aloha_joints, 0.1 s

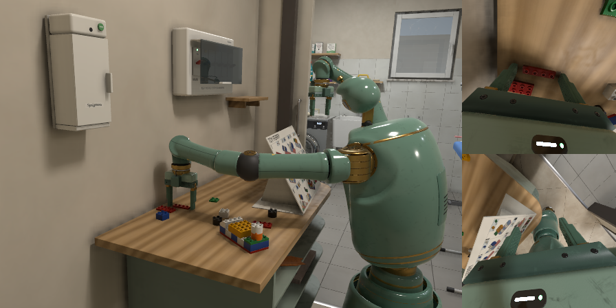R joints 165 50 -105 98 -112 152 19, 431 -273 1143, -1 0 -100, -49 -87 0, 77. L joints 104 38 -78 47 -138 117 -111, 681 406 834, 0 1 -100, -98 -19 0, 84. Torso joints 157. Base. Camera -151 1340 1276, 54 -82 -20, -83 -56 2
[1.822, 0.672, -1.366, 0.816, -2.413, 2.041, -1.933, 0.76, 2.883, 0.868, -1.824, 1.706, -1.949, 2.647, 0.328, 0.70, 0.157, 0.000, 0.000, 0.000]

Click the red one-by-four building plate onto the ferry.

[1.821, 0.669, -1.366, 0.810, -2.412, 2.040, -1.935, 0.76, 2.883, 0.867, -1.824, 1.706, -1.949, 2.646, 0.328, 0.70, 0.157, 0.000, 0.000, 0.000]
